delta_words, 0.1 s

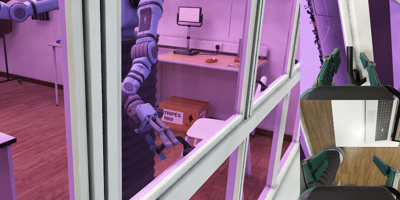R -761 245 1400, 0 100 0, -84 0 54, 120. L 54 437 913, 55 52 -65, -34 86 38, 56. Camera 1371, 1 30 95, 100 -2 0

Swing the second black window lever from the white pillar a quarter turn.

R away 1 L left 1 tipaway 0
